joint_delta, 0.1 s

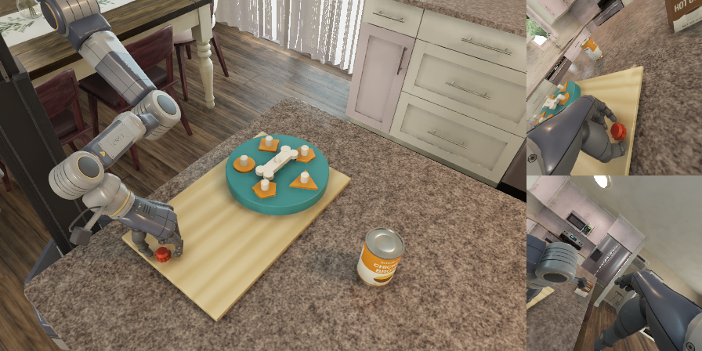R joints -55 19 48 134 4 -69 -16, 484 -102 238, 65 17 -74, 72 19 67, 96, tips 15 -12 123, 21 106 124, 4 106 125, -13 107 122, -28 104 102. L joints 9 52 -59 75 5 -106 90, 569 118 29, 0 0 -100, -63 -78 0, 26, tips 15 -18 125, 15 -75 125, 6 -43 74, -10 -41 66, -21 -39 60. Torso joints 602. Base. Camera 1063 -6 720, -55 43 -71, 62 79 0

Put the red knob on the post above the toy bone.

L500500500501500500500492t500494500i500505500m500499500r500500500l500500500 B500500500
